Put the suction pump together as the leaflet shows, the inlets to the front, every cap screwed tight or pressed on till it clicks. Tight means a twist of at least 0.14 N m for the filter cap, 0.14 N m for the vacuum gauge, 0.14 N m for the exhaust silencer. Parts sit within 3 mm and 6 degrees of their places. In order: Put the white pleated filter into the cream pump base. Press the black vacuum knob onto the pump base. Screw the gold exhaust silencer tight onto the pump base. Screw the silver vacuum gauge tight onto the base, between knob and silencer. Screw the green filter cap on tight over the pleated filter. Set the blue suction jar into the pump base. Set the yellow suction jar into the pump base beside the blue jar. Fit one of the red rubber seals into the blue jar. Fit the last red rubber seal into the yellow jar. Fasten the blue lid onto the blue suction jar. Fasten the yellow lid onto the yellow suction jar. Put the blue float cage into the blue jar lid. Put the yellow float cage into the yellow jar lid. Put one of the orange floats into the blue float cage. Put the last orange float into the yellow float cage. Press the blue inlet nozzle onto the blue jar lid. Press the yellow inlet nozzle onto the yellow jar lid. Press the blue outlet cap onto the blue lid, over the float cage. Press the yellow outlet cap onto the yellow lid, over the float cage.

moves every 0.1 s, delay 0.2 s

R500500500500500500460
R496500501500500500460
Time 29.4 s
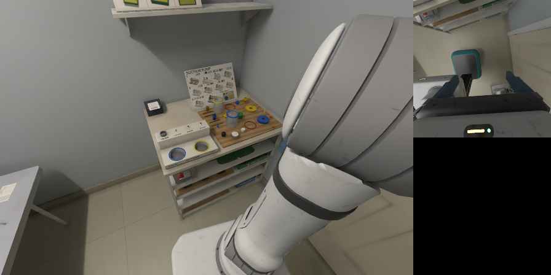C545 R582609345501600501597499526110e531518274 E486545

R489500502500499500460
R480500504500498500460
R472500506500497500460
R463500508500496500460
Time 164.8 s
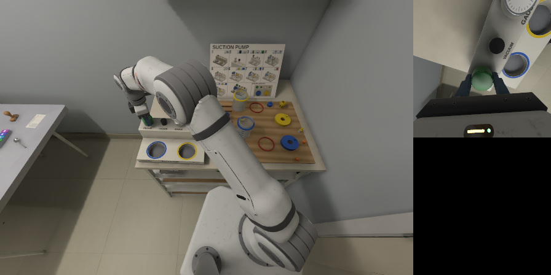C557 R430649368499600500532501405047e491554308 E520557

R500500499500544499500
R500500499500524500500
hold
hold
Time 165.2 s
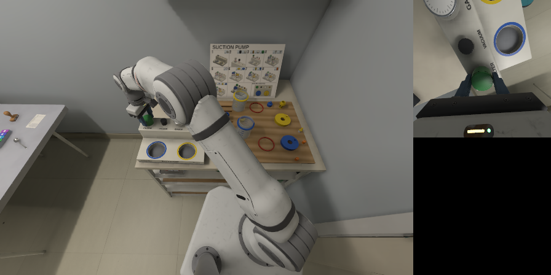C557 R430649368500600500455500411047e491554308 E520557

R500500500500500500514
R500500500500500500509
hold
hold
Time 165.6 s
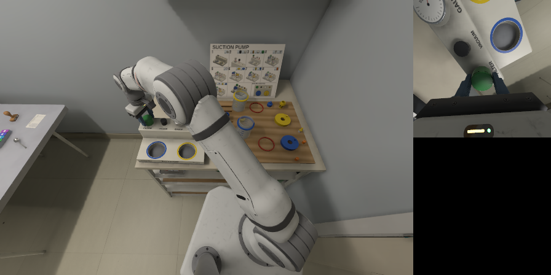C557 R430649368500600500452500412047e491554308 E520557

R500499500500498500500
R500499500500481500500
R500500500499460500500
R500500500499449500500
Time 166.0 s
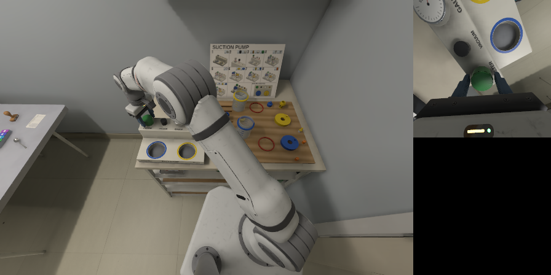C557 R430649368500600500453500412056e491554308 E520557

R500500500500446500500
R500499500500446501500
R500499499499446501500
R501500500499446500500
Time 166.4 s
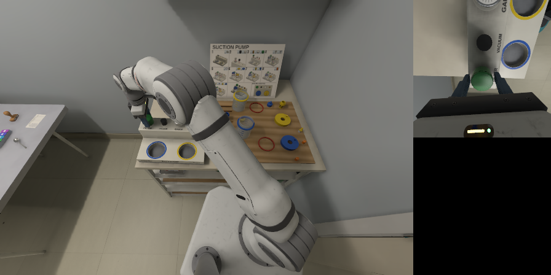C557 R430649368500600500521500402056e491554308 E520557

R500500500500446500500
R500500500500446500500
R500500500500446500500
R500500500499447500500
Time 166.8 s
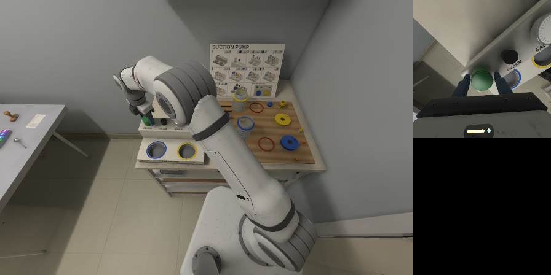C557 R430649368500600500586500448056e491554308 E520557

R500500500499447500500
R500500500499446501500
R500500500500446501500
R501499500500446500500
